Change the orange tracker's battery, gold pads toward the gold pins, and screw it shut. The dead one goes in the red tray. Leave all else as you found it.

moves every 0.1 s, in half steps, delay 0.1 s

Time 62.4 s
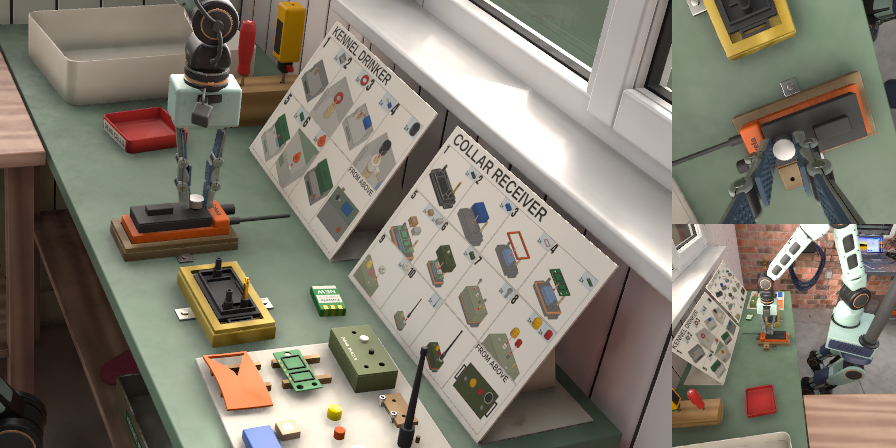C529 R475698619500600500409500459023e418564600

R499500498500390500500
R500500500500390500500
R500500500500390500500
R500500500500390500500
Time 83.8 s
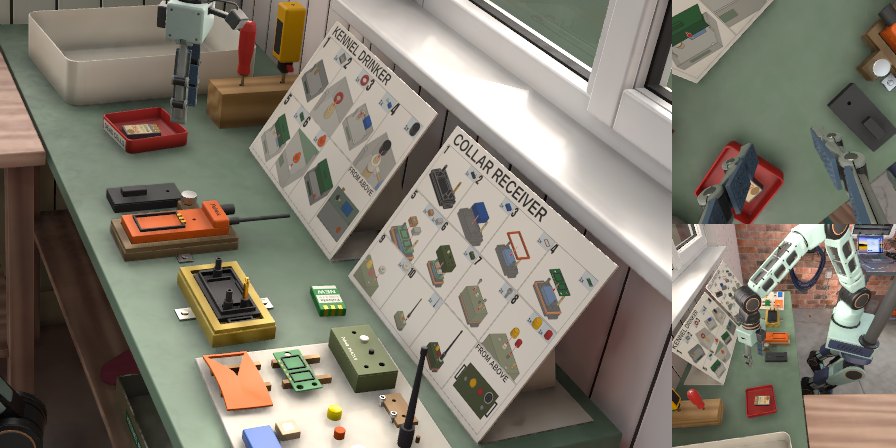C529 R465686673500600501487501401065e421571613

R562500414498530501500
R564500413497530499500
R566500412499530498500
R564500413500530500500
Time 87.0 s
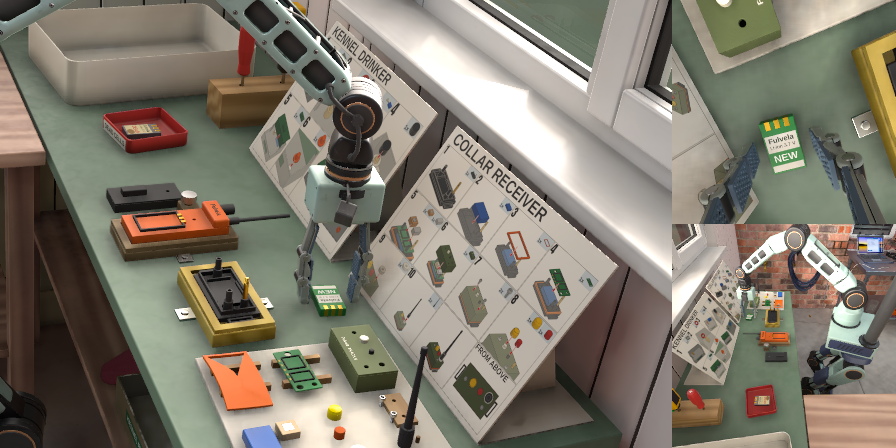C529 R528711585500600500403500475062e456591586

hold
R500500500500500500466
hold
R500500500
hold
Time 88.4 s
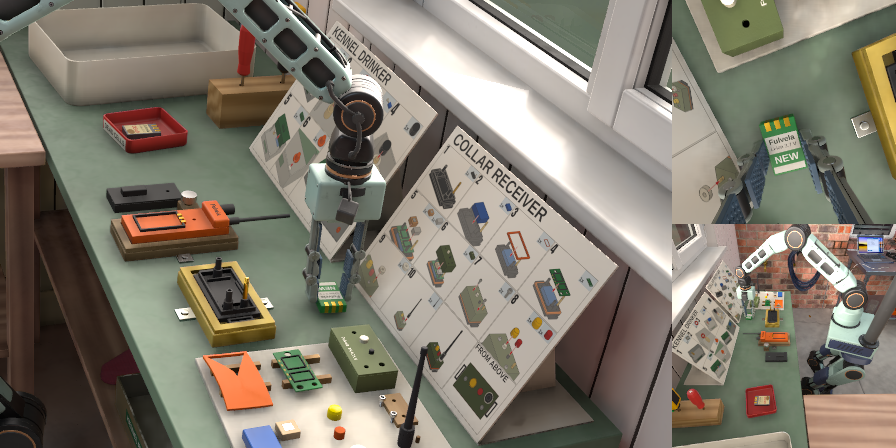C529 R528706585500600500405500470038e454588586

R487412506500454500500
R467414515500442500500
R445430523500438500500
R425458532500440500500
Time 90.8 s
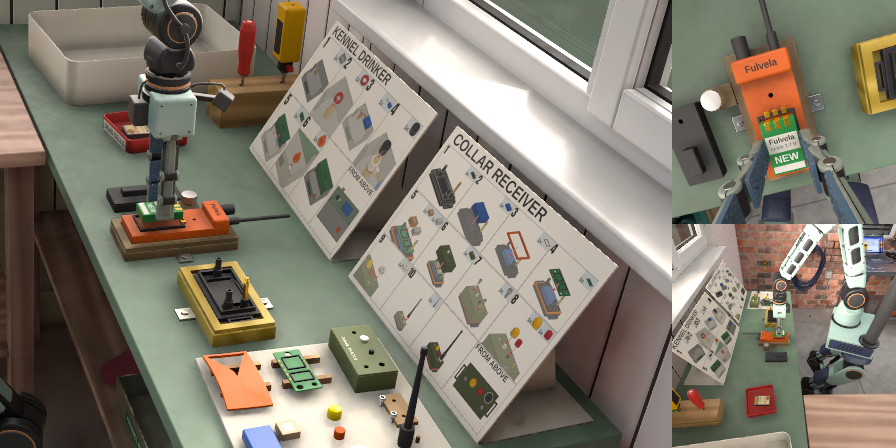C529 R463700614500600500540500408038e417561586

R500518500
hold
R500512500
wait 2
R500496500
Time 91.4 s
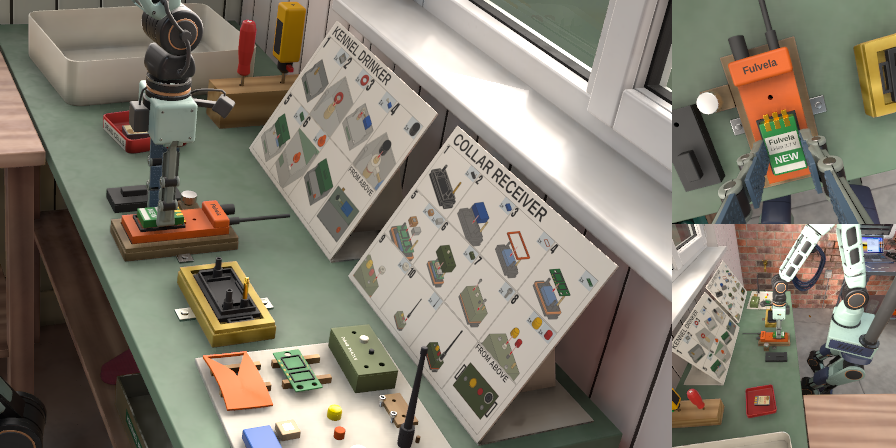C529 R463701614500600500540500408038e418561586

R500482500
R500480500
hold
R500498500
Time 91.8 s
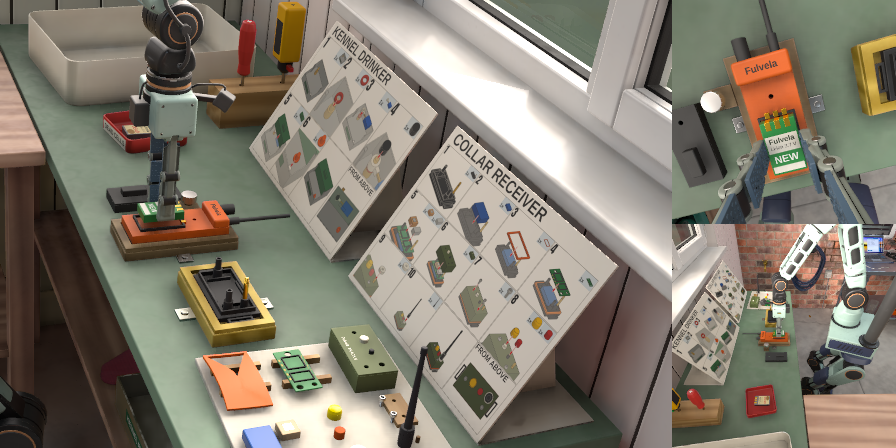C529 R463699614500600500540500408038e416560585

hold
hold
hold
R500510500
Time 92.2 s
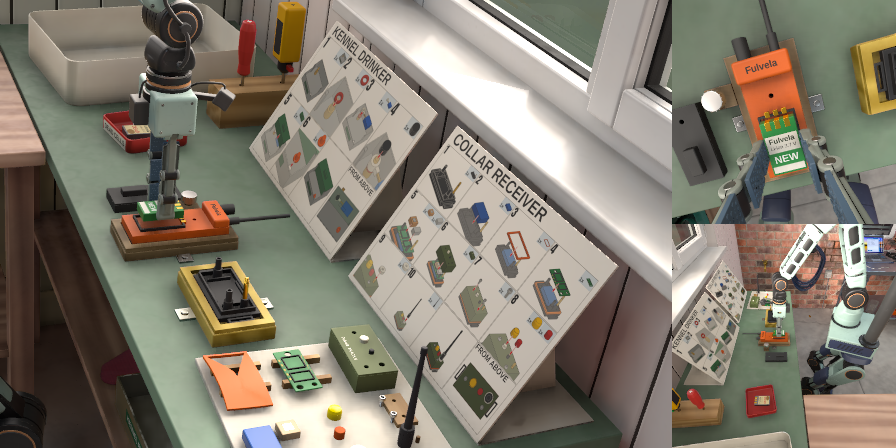C529 R463699614500600500540500408038e416560585

R498520501500498500500
R498522501
R500516500
R500508500
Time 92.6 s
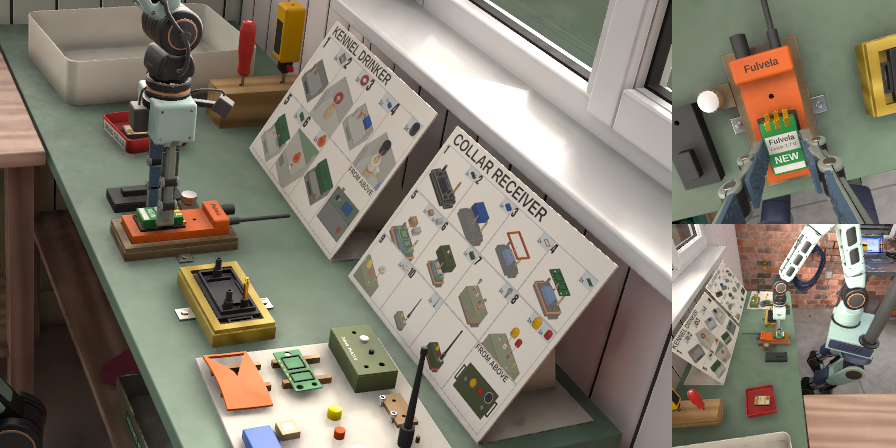C529 R463702614500600500541500409038e418561586

hold
R500504500
hold
R500504500500500500510
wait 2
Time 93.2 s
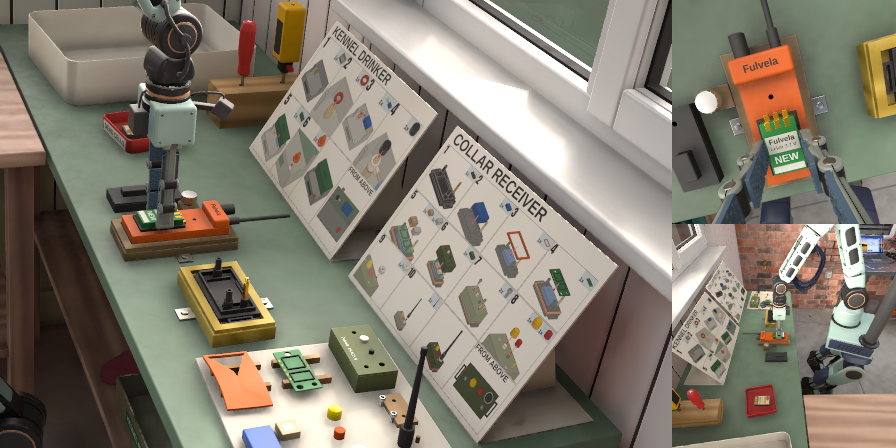C529 R463702614500600500541500409038e419562586

hold
R500498500
R499486498
R499476498
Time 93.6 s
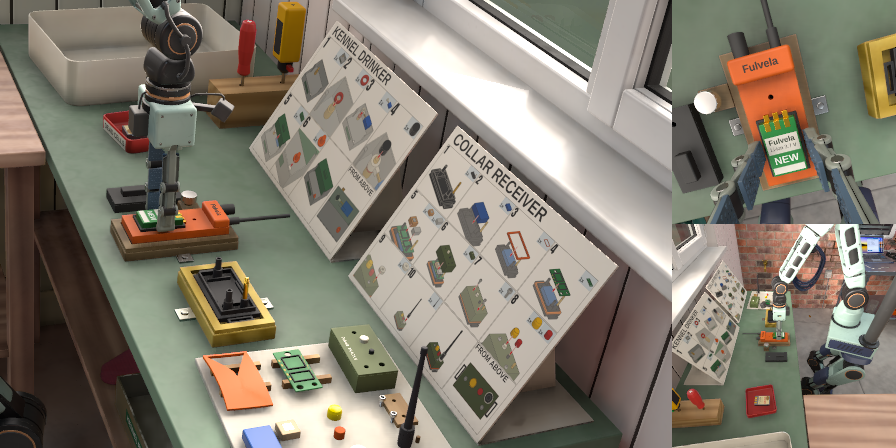C529 R463703614500600500541500409048e419562587

R499482498
hold
hold
R500500500500500500470
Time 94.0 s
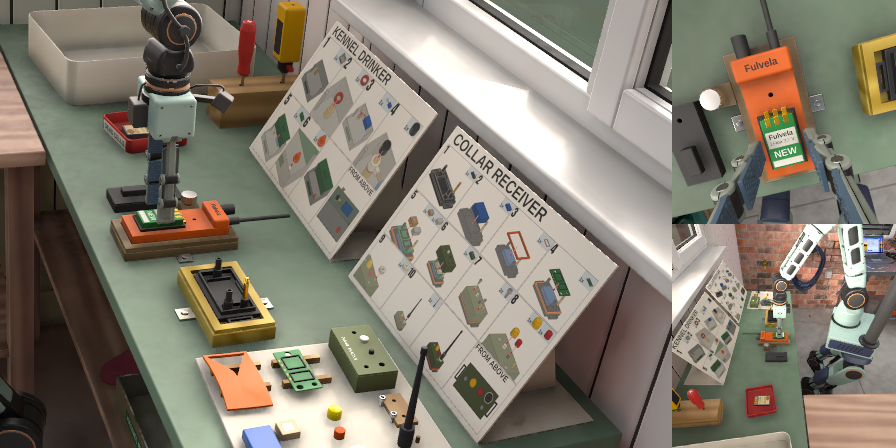C529 R463700613500600500541500409048e416560586

hold
hold
hold
hold
hold
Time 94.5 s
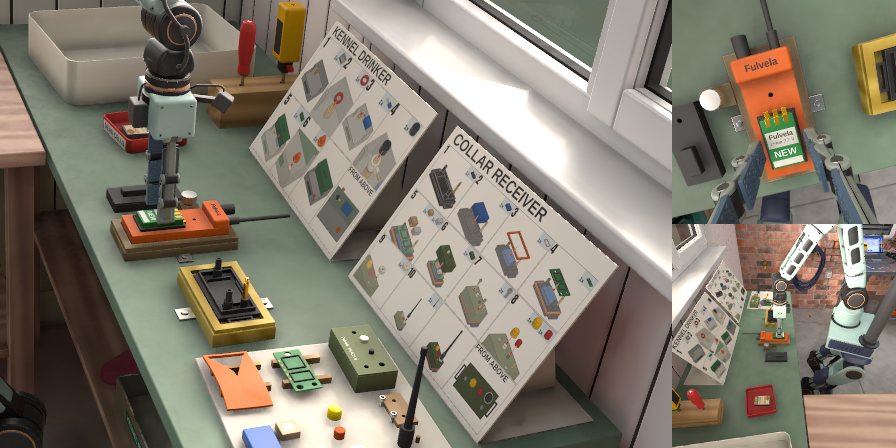C529 R463700613500600500541500409044e416560586

hold
hold
hold
R500504500
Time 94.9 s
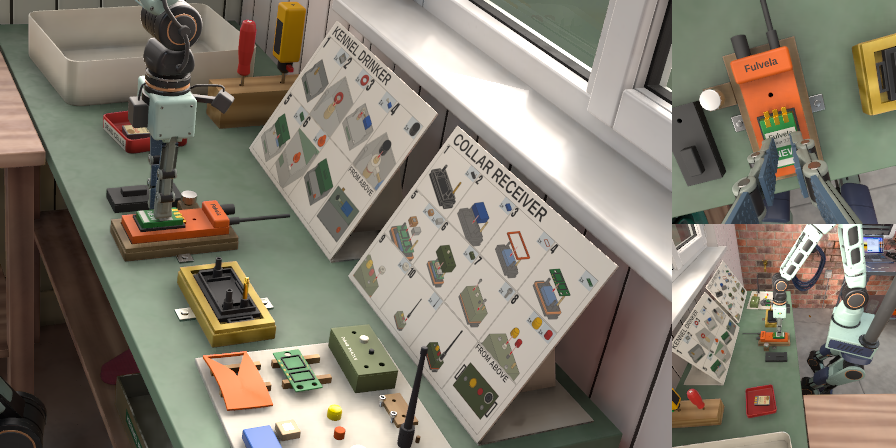C529 R463700613500600500541500409018e416560586

R500508500
R500514500
R500516500
R500520500
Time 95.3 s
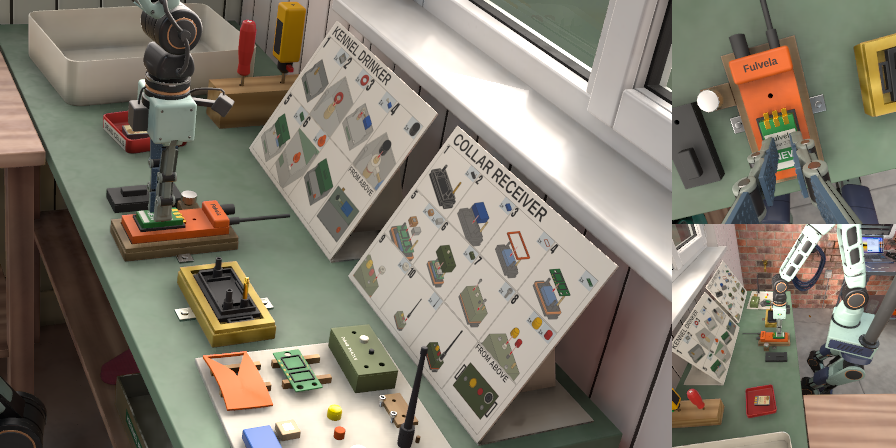C529 R463701614500600500541500409018e418561586

R500528500
R500530500
hold
hold
R500512500
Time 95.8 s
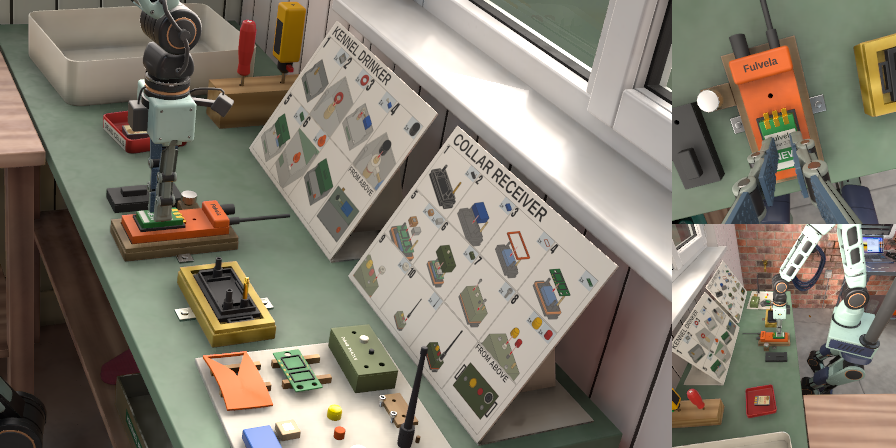C529 R463701614500600500541500409018e418561586

R500494500
R497478507
R491466518
R480472542
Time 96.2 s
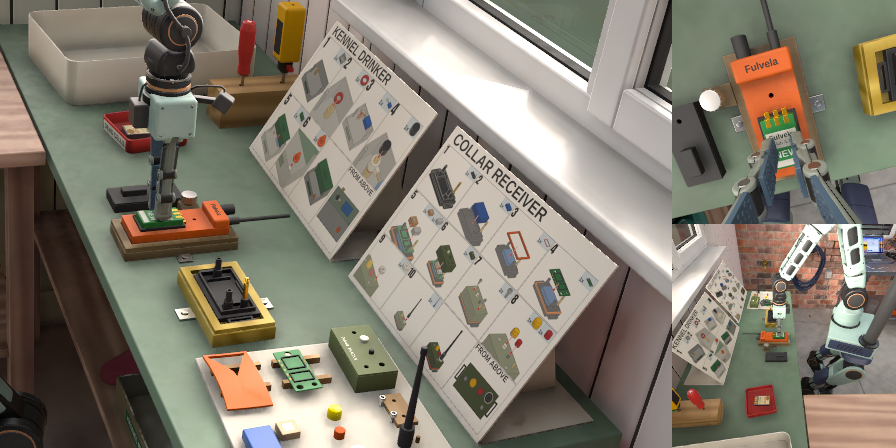C529 R463699614500600500541500409018e416560586

R469486565500500500524
R461496582
R458500591
R461506585
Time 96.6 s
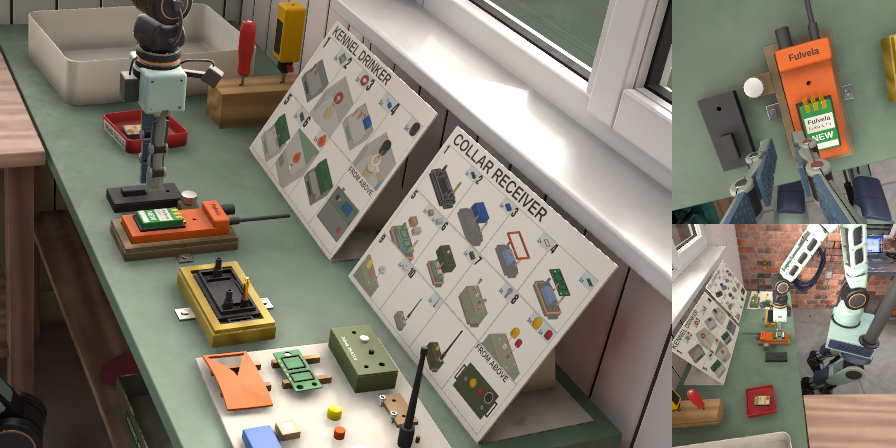C529 R457695627500600500541500409027e412559589

R465512572
R475524548
R488532525
R497524509
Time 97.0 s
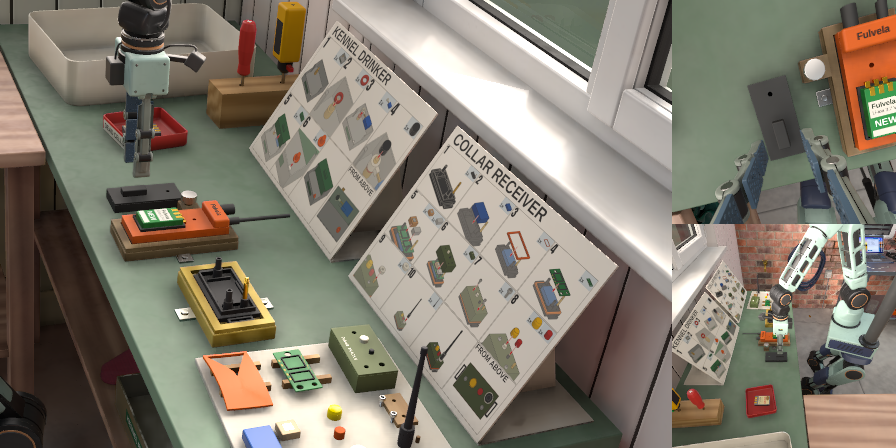C529 R449698642500600499541499409042e414562597

hold
hold
hold
R501516494
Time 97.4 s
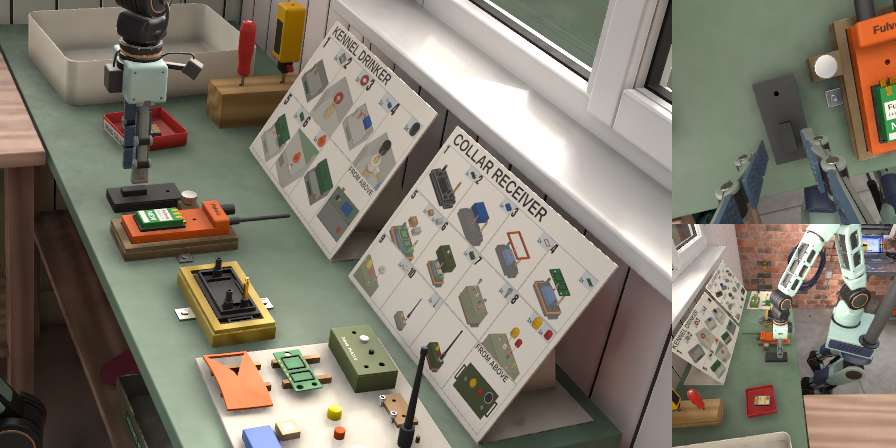C529 R449701644500600500541500409042e416563598

R500530490
R500534490
R501526494
R499516498
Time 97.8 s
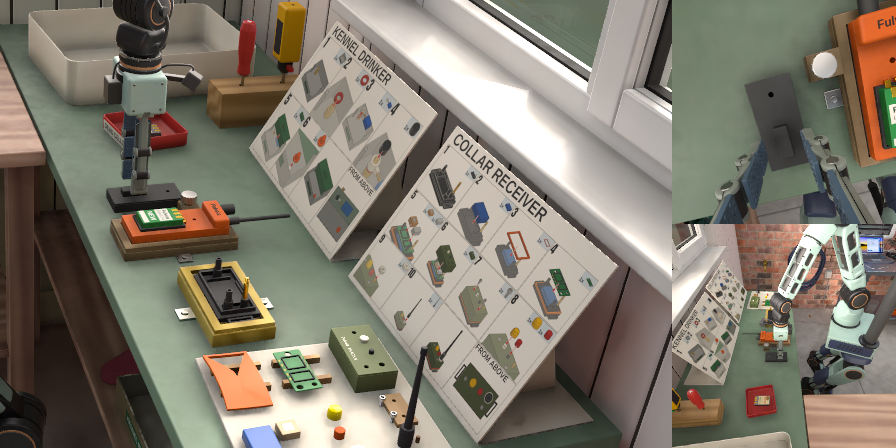C529 R449706642500600500541500409042e420565601

hold
hold
R500500500500498500467
hold
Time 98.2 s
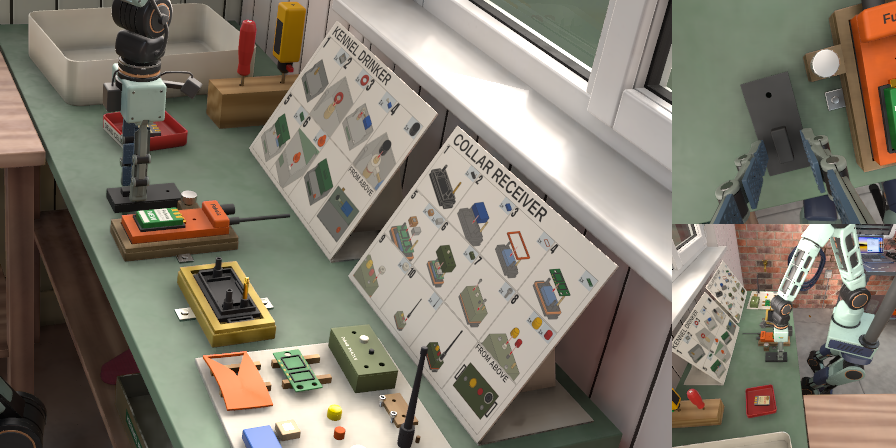C529 R449708642500600500541500409042e420565601

hold
hold
hold
hold
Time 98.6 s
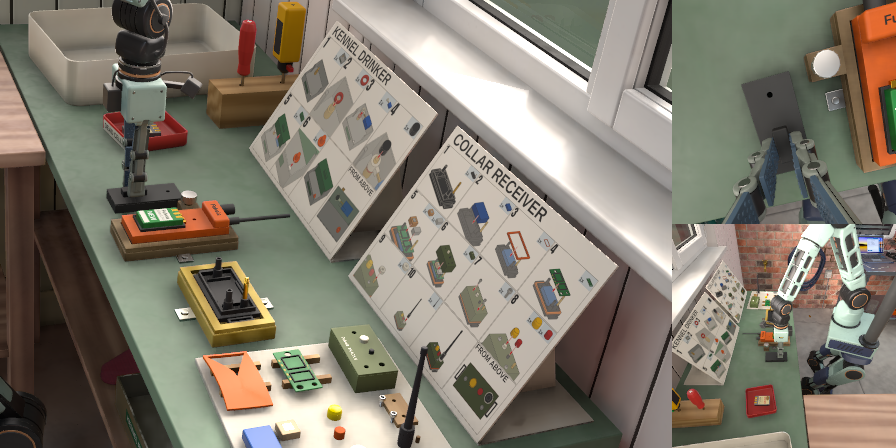C529 R449708642500600500542500409016e420565601

hold
hold
R500476500
R500452500
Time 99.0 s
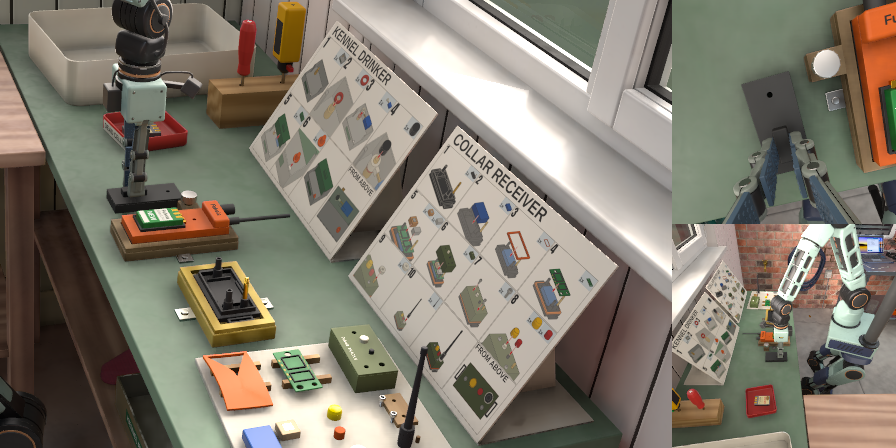C529 R449707642500600500542500409016e420565601

R501432497
R504428492
R511442478
R521466459500502500500
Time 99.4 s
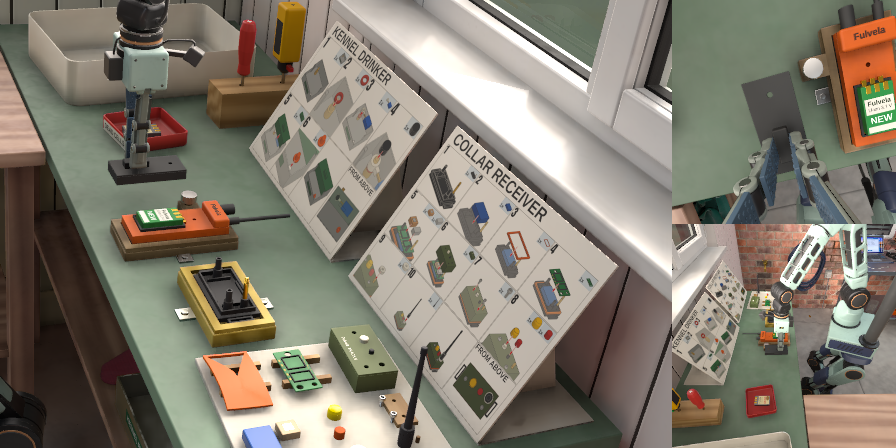C529 R450692640500600500542500409016e410559593

R531486435
R538496416
R542500409
R539502415
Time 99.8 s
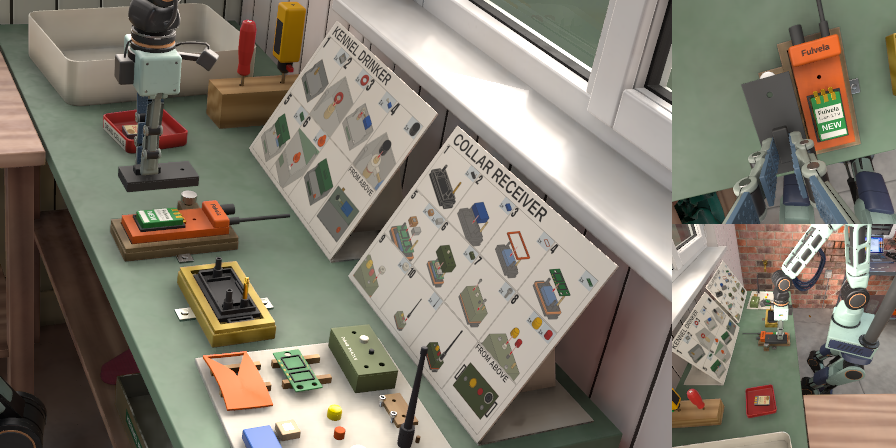C529 R456690626500600501541501409016e408558588

R528512435
R518522459
R509530482
R504532495
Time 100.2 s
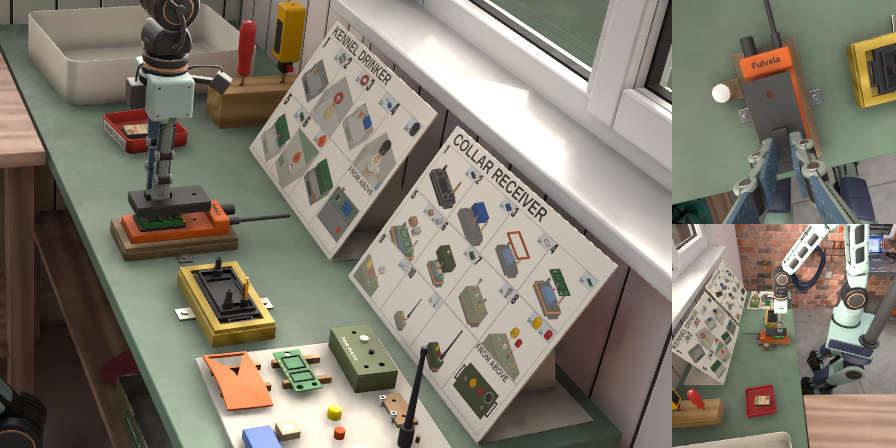C529 R462693613500600500541500409016e409558584

R500520500
hold
hold
hold
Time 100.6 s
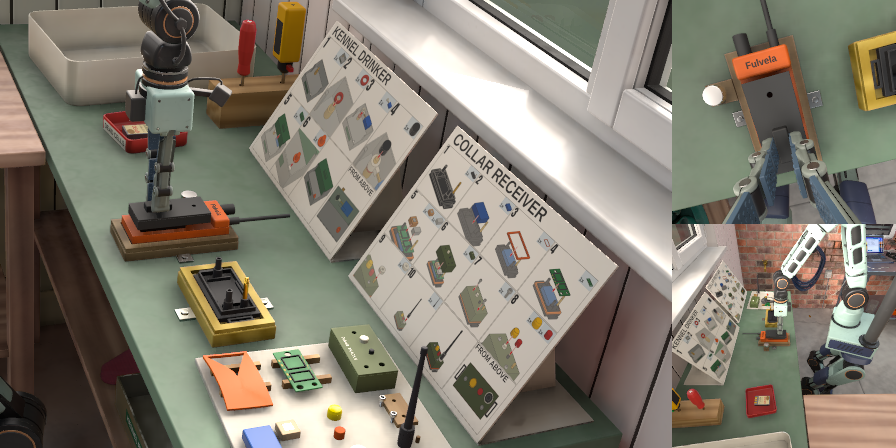C529 R462697613500600500541500409016e413559585

R502500503500502500500
R502502503500504500500
R501506502
R501508502
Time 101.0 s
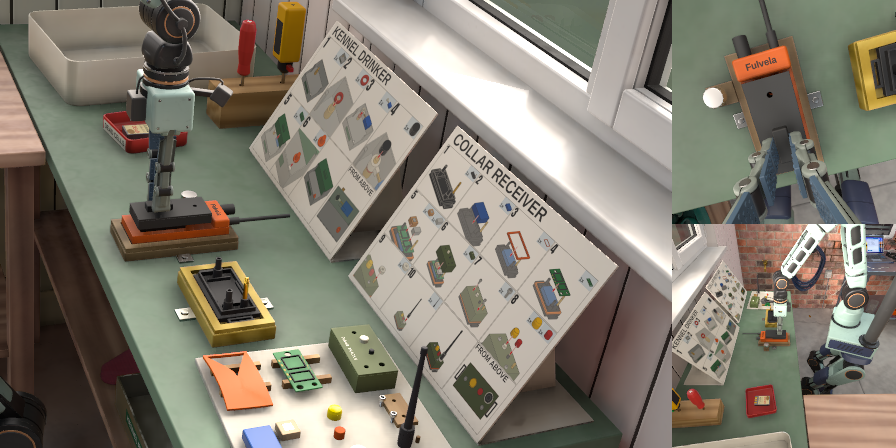C529 R462697613500600500540500408016e413559585

R500510500
R500508500
R500504500
hold
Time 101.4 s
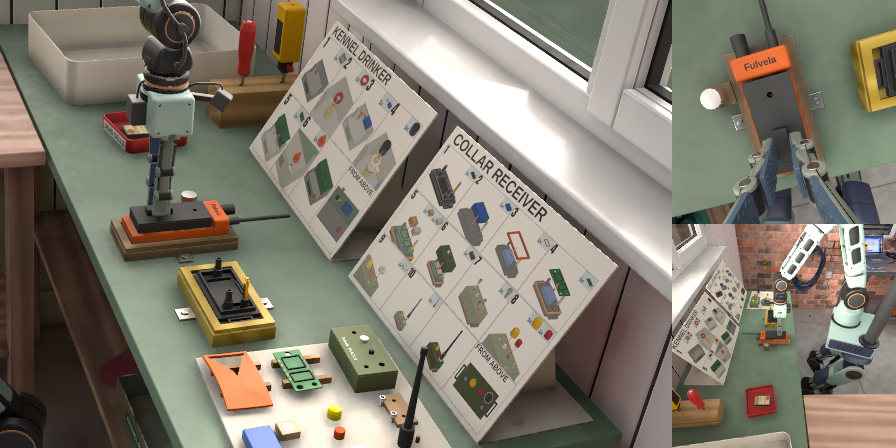C529 R462699613500600500540500408016e415560586

hold
R500502500500500500520
hold
hold
hold
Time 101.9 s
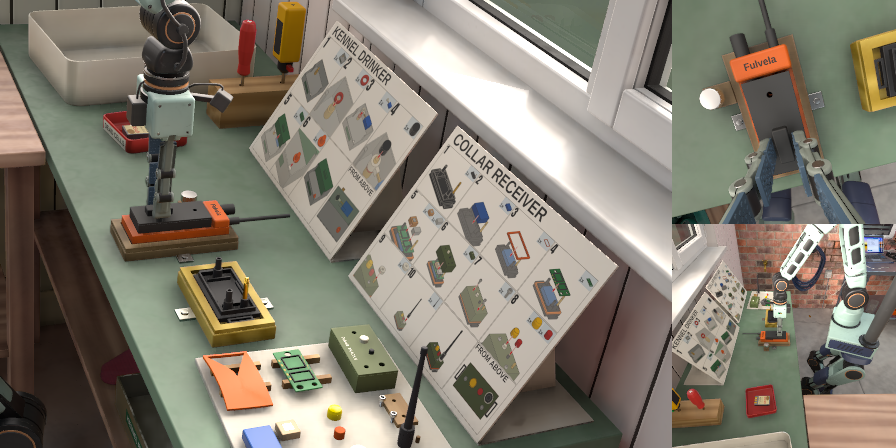C529 R462699613500600500540500408029e415560586

hold
hold
R500494500500498500500
R500480500500494500500
R502474503500474500500
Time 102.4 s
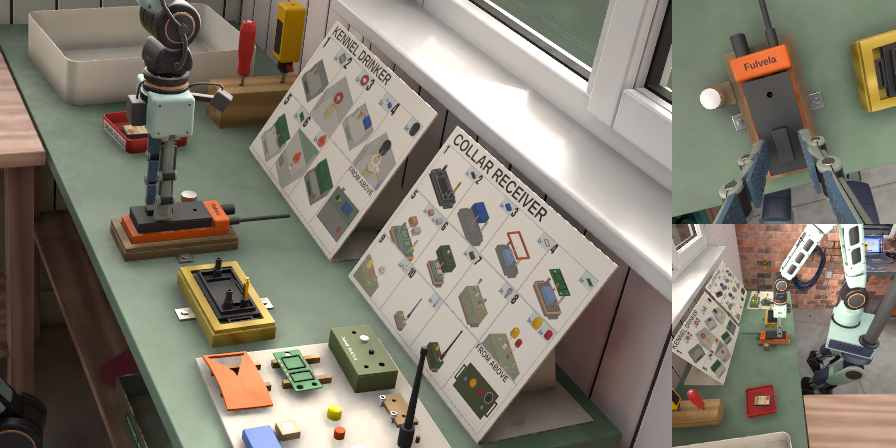C529 R462699613500600500540500408036e415560586

R504482509500446500500
R507490517500422500497
R510496525500408500500
R512500528500400500500
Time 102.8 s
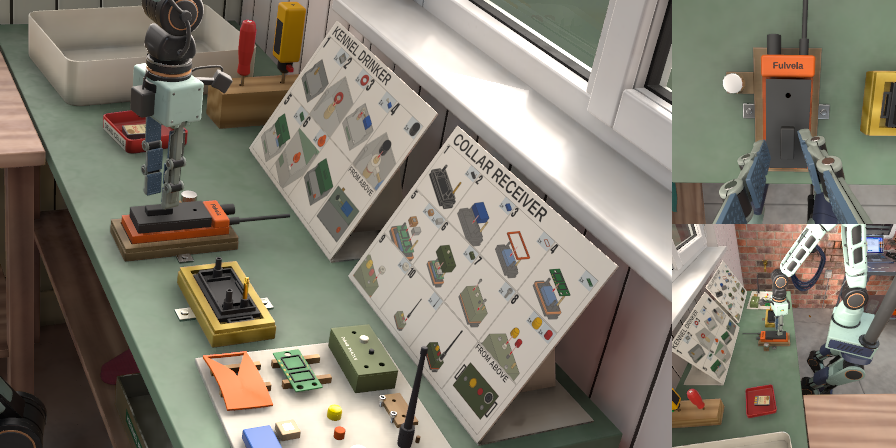C529 R463694616500600500576500435033e414560584

R513502530500398500500e529512490
R513500530500400500500
R513500530500402500500
R511500531500398500500
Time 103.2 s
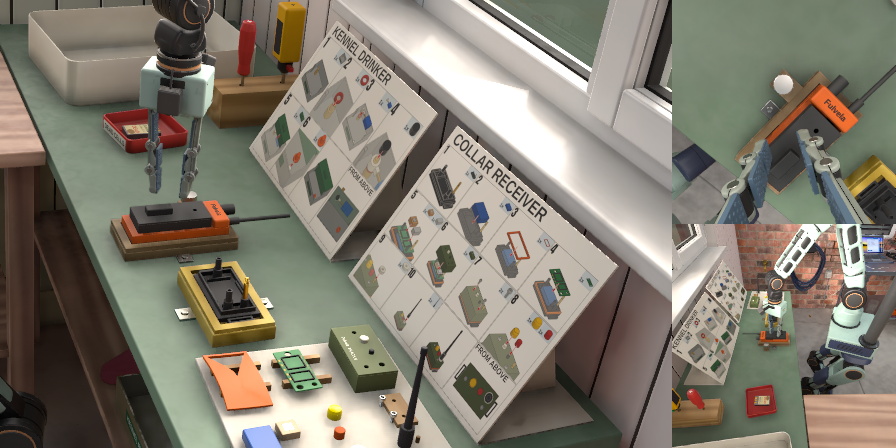C529 R466694622500600500600500496033e419562583

R511500531502398499500
R513500530502400499500
R512500528500400500500
R512502528500400500500
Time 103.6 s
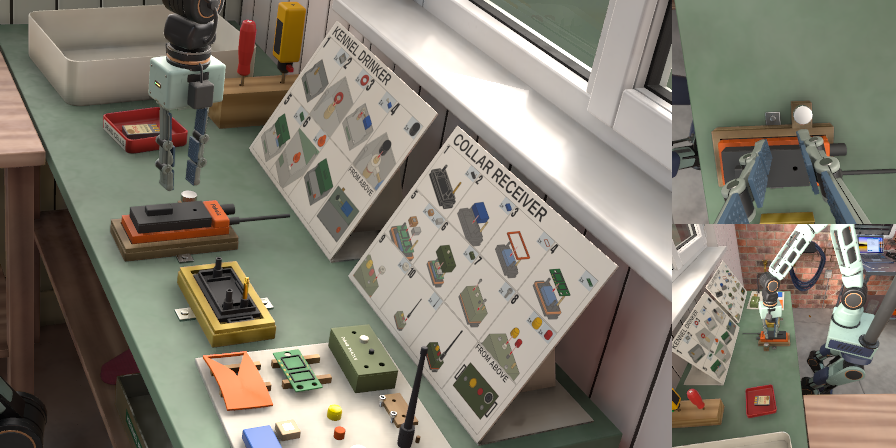C529 R468694628500600500574500567033e426565581

R511504527500400500500
R509506523502400499500
R507512517502400499500
R505516511502410499500
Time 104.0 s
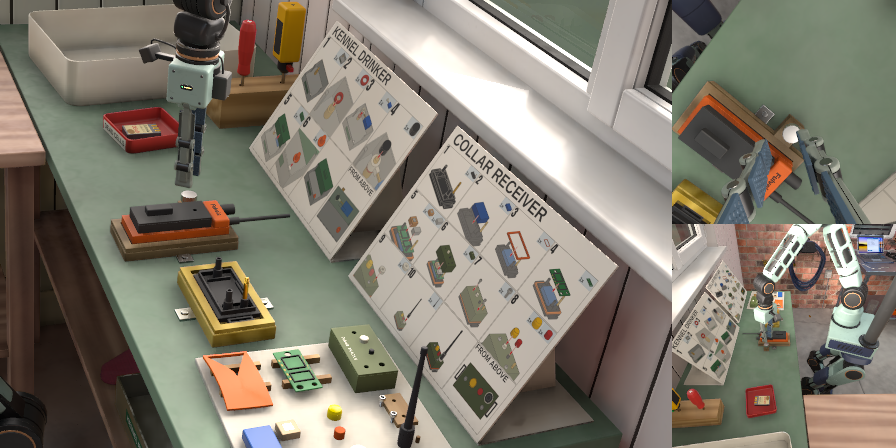C529 R471695634500600500508500600033e434569578

R504518507500428500500
R501512502500454500500
R500506500500480500500
hold
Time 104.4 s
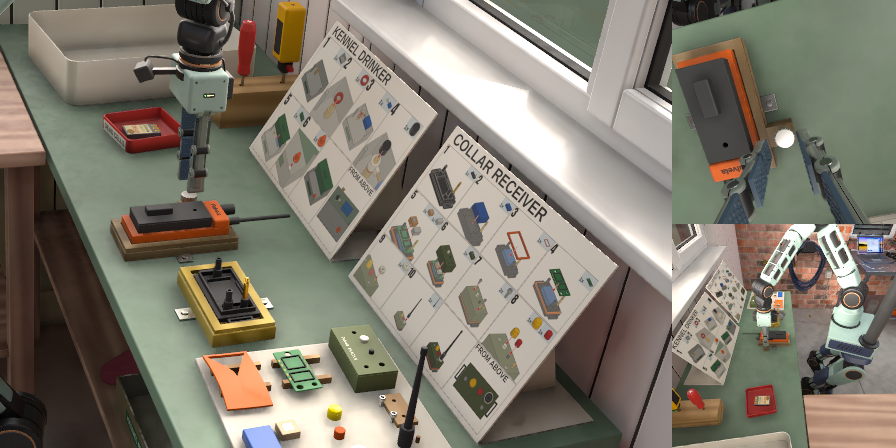C529 R472699636500600500455500589033e440574575

hold
hold
R500512500
R498526501
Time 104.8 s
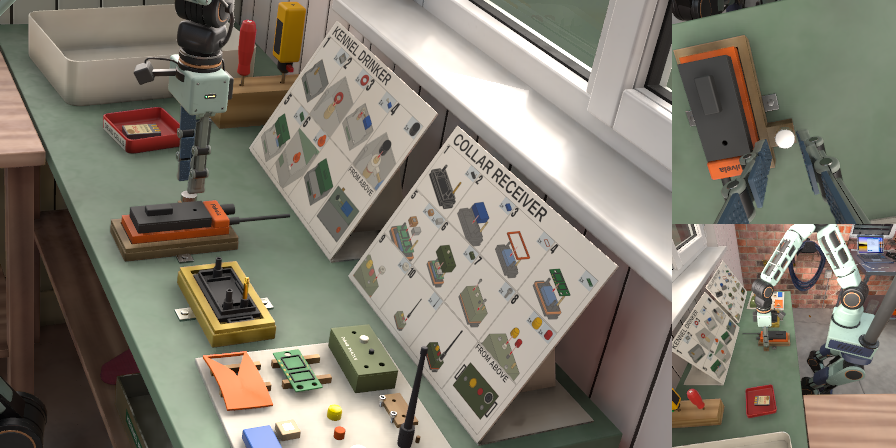C529 R472700636500600500453500588033e441574576

R497532499
R497528499
R498516501
hold
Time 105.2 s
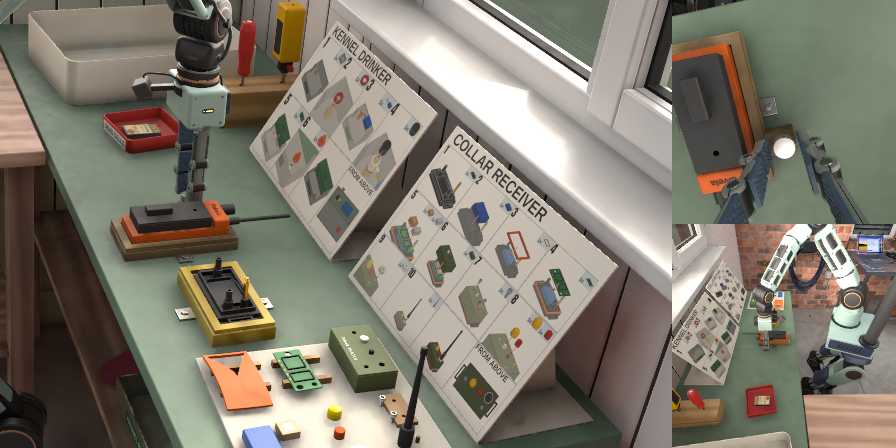C529 R471705636500600500453500588033e443577577

R500500500
R500500500500500500482
hold
hold
hold
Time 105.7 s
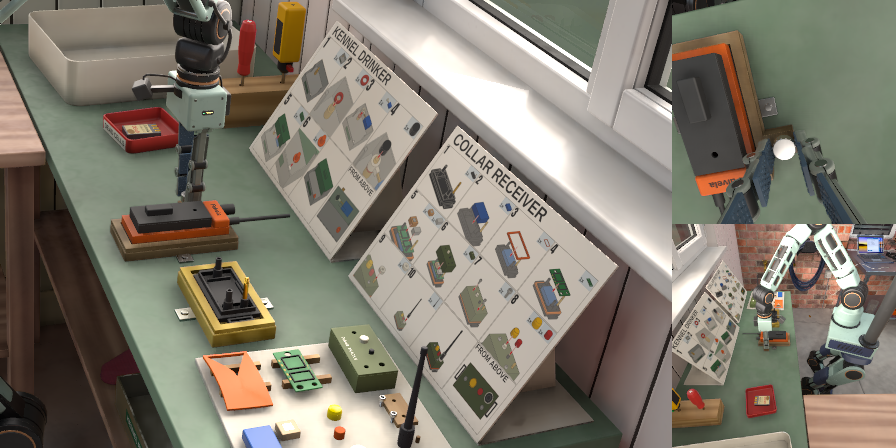C529 R471705636500600500453500588024e444577577

hold
hold
R500500500500500500490
hold
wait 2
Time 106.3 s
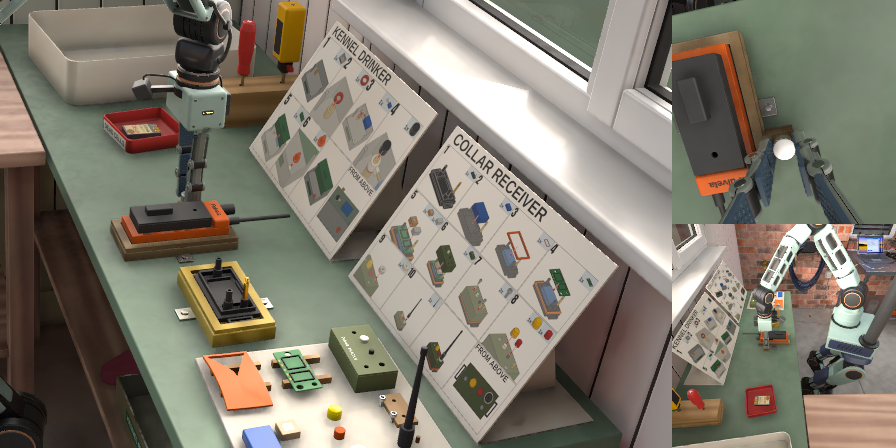C529 R471705636500600500453500588023e444577577

hold
hold
hold
R500480500
R500458500
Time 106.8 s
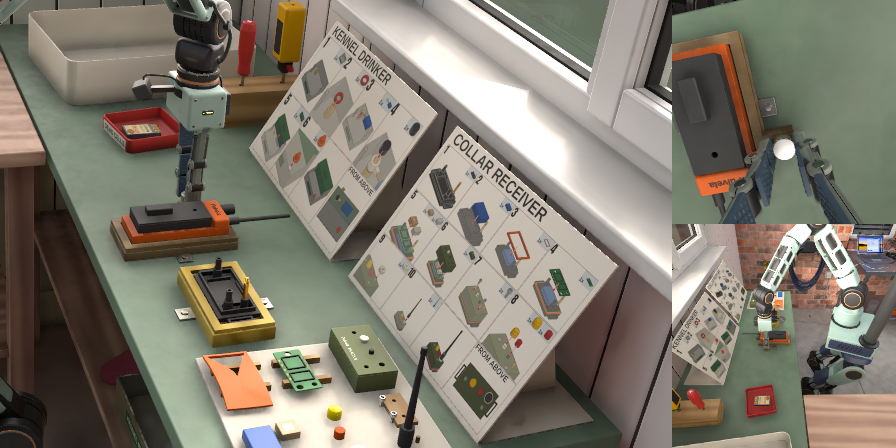C529 R471704636500600500453500588023e443576577

R499444498
R499440498
R502446489
R506458477
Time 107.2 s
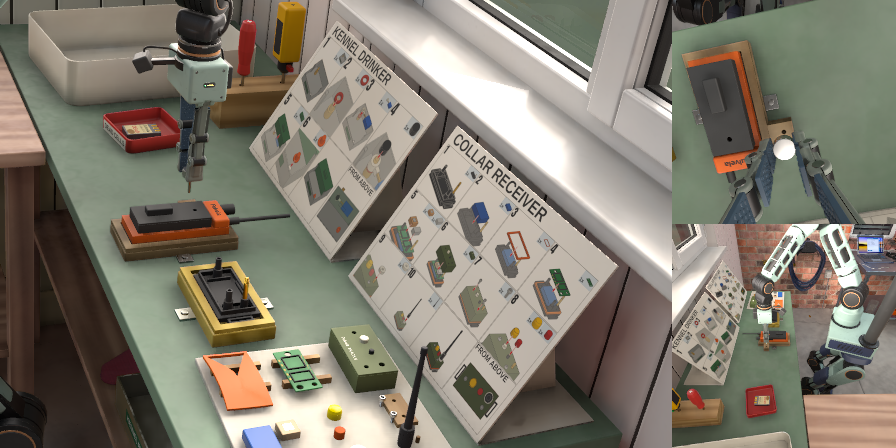C529 R471693636500600500453500588023e437572574

R513476455
R517492436
R517500436
R513504448
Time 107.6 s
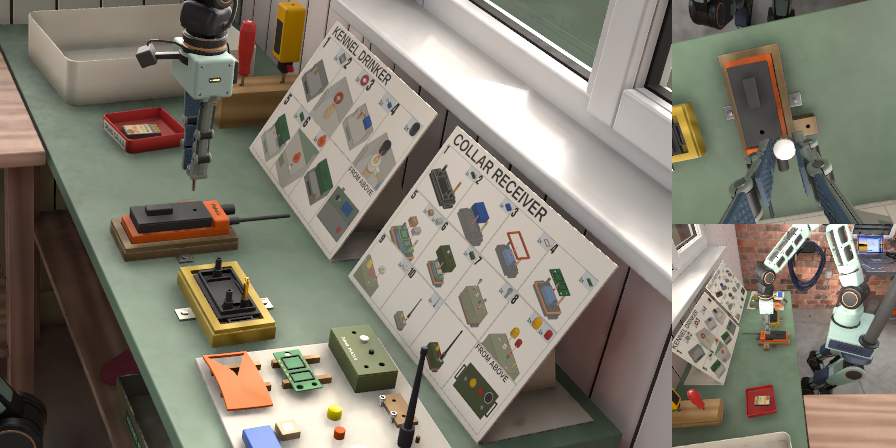C529 R474688623500600500453500588023e431568566

R507510468
R503518486
R501514497
hold
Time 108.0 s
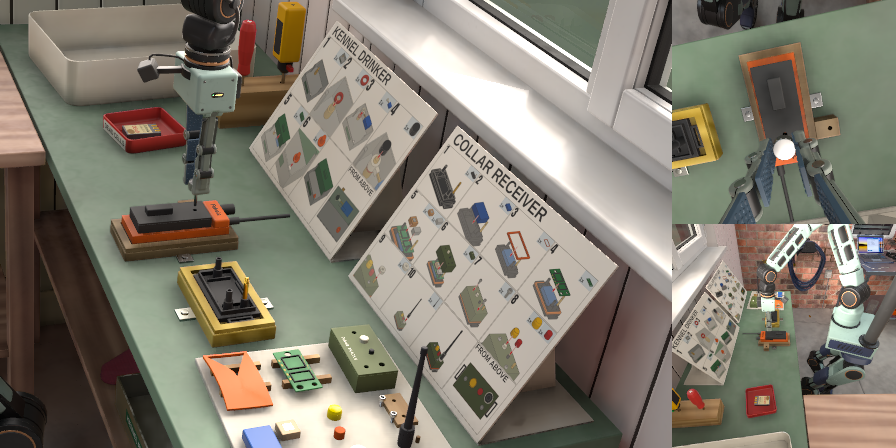C529 R475691619500600500453500589023e431568564

hold
hold
R500504500
R498508501
R498510501
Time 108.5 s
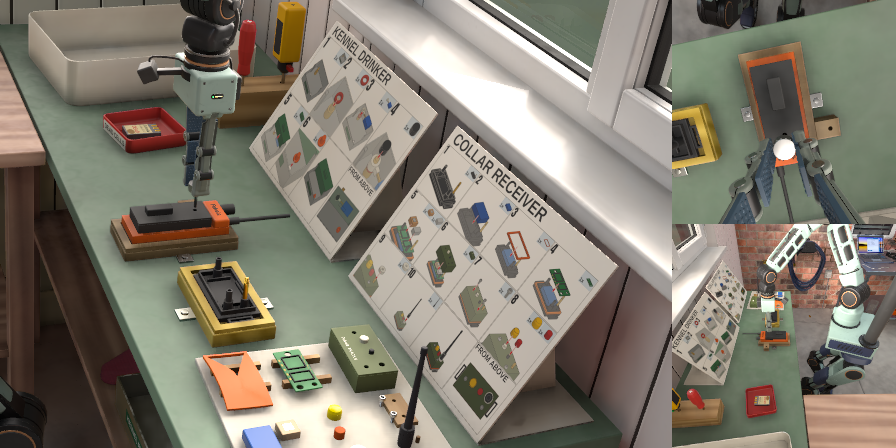C529 R475691619500600500453500588023e431569565

R500512500
hold
hold
hold
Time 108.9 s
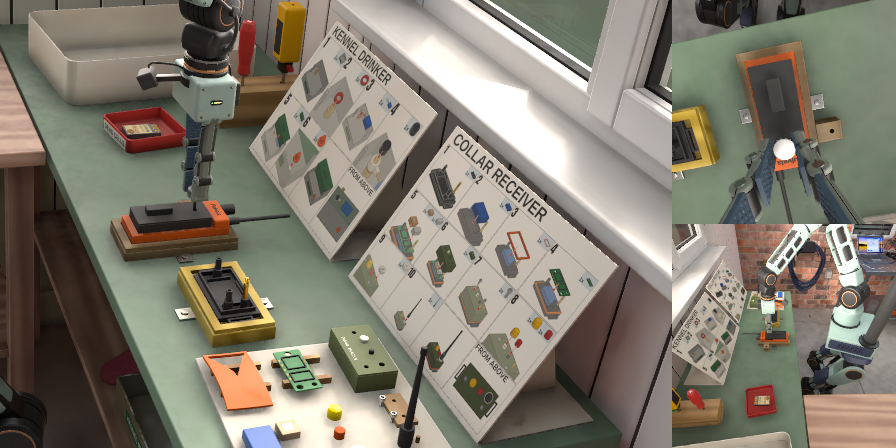C529 R475694619500600500453500588023e433569565

R501506502
R502514503
R501516502
R500514500
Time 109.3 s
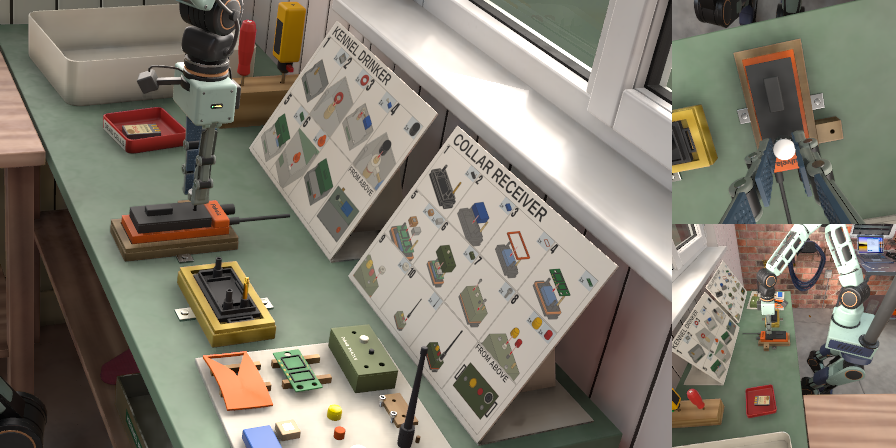C529 R475696619500600500453500588023e434570565

R499514498
R500512500
R500508500
R500506500
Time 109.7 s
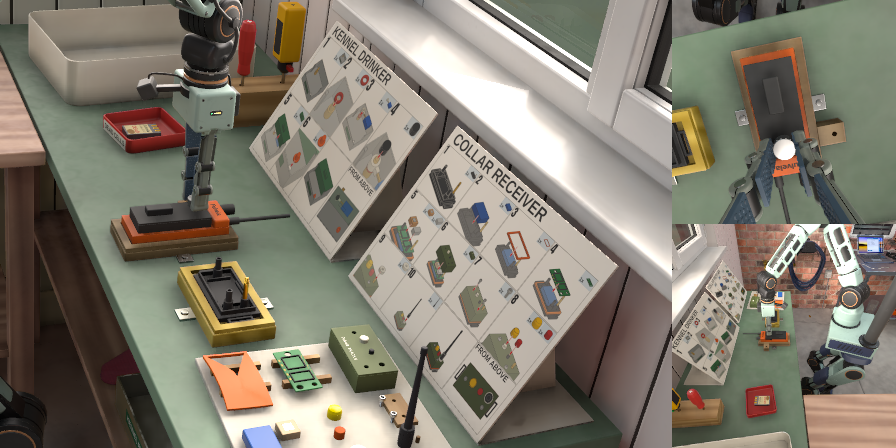C529 R475698619500600500453500588023e436571566

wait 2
R500506500500544500500
R500506500500590500500
R500508500500608500500
R500508500500608500500
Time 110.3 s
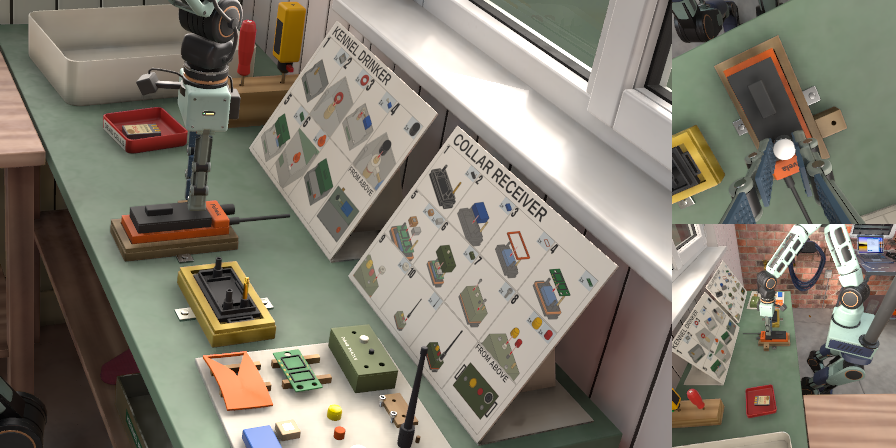C529 R475698619500600500484500599023e434570569

R500508500500608500500
R500508500500610500500
R500508500500610500500
R499508498500610500500
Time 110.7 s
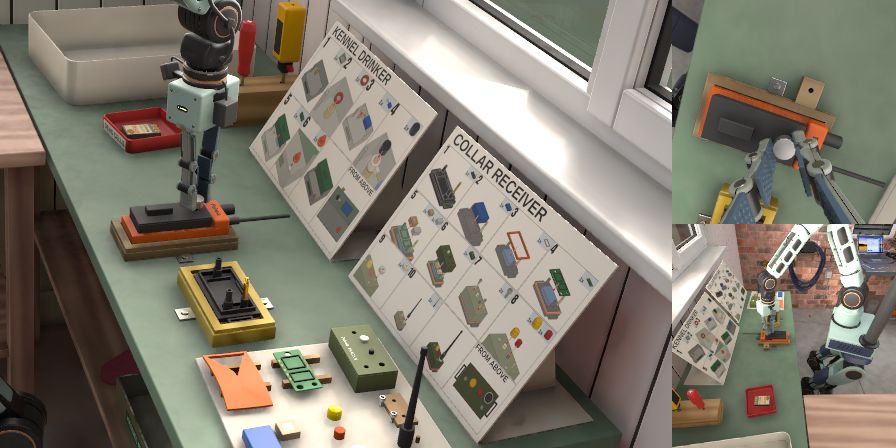C529 R475698620500600500561500579023e430567576

R499508498500610500500
R499508498501608502500
R499508498501610502500
R499508498498610501500
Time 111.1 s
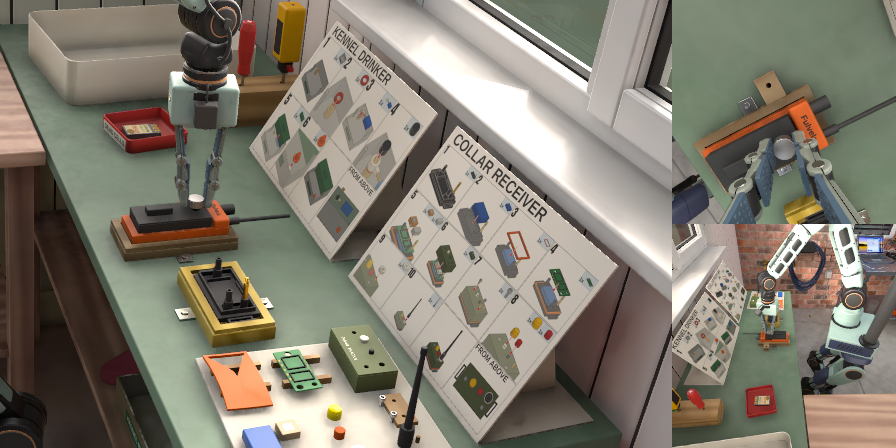C529 R475698620500600500600500510023e427565582

R499508498498610501500
R499508498499610503500
R497508499501608502500
R497508499501608502500
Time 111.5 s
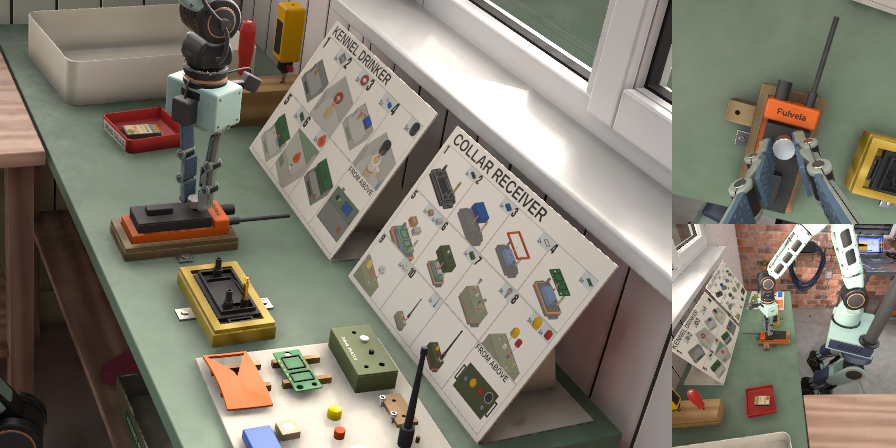C529 R476698620501600500575500434023e424564587

R497508499501610502500
R497508499499610503500
R497508499501610502500
R497508499501608502500
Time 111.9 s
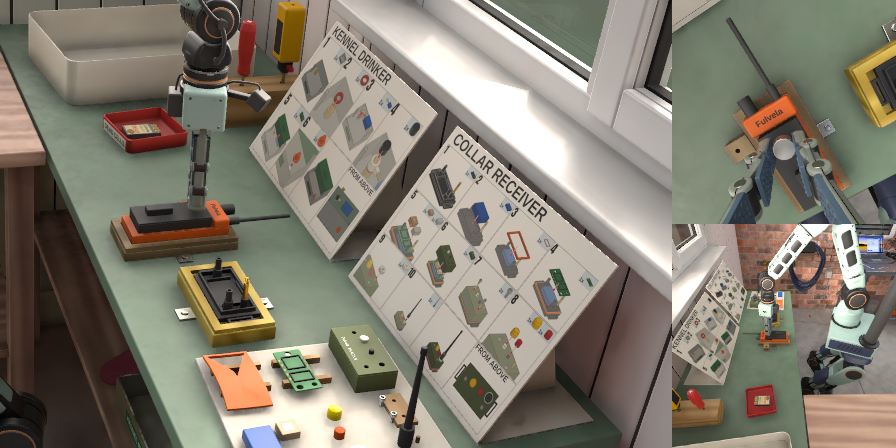C529 R476698619501600500493500400023e421564593

R496508501501610502500
R496508501501610502500
R496508501501610502500
R498508501500600500500
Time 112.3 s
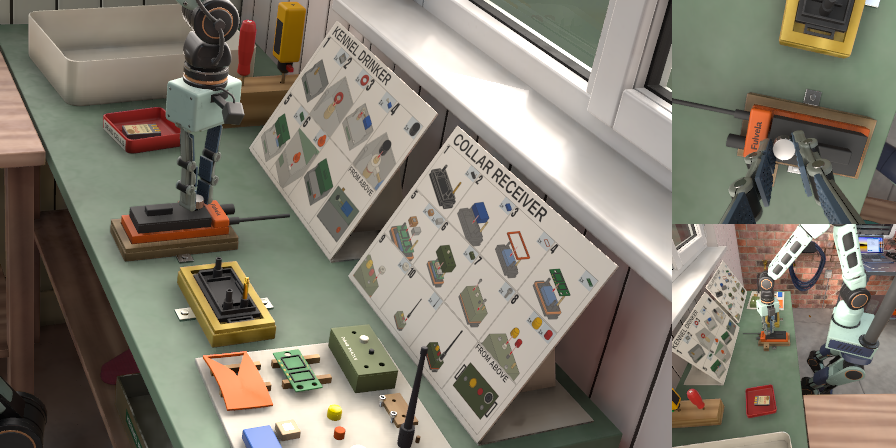C529 R475698619500600500429500429023e419564596

R498508501500562500500
R498508501500524500500
hold
hold
